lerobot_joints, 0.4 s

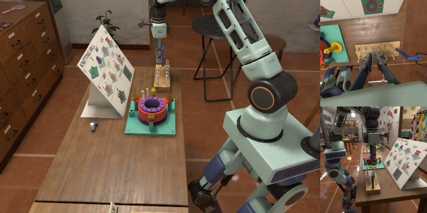R joints 68 43 -8 71 6 67 -67, 208 -575 1006, 0 1 -100, -16 -99 -1, 14. Torso joints 377. Base. Camera 532 463 1573, -24 -74 -63, -95 30 0
{"j1.pos": 68.1, "j2.pos": 42.9, "j3.pos": -8.1, "j4.pos": 70.8, "j5.pos": 5.9, "j6.pos": 67.2, "j7.pos": -66.9, "grip.pos": 10, "t1.pos": 377.4, "forward.pos": 0.0, "left.pos": 0.0, "turn_left.pos": 0.0}

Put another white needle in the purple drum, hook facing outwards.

{"j1.pos": 68.6, "j2.pos": 48.5, "j3.pos": -9.8, "j4.pos": 69.6, "j5.pos": 8.1, "j6.pos": 62.5, "j7.pos": -59.4, "grip.pos": 10, "t1.pos": 377.5, "forward.pos": 0.0, "left.pos": 0.0, "turn_left.pos": 0.0}
